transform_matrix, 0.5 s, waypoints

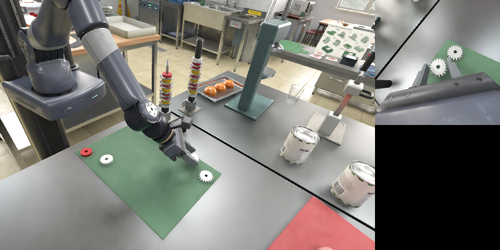R 701 13 40, 56 43 -71, 60 -80 0, 47. Base. Camera 859 -420 512, -32 73 -61, 87 48 11
matrix: 0.564 0.605 0.562 0.701 0.430 -0.796 0.425 0.013 0.705 0.002 -0.709 0.040; gripper: 0.047
base: 0.000 0.000 0.000

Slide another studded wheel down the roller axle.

matrix: 0.498 0.706 0.503 0.623 0.503 -0.708 0.496 0.067 0.706 0.006 -0.708 0.205; gripper: 0.044
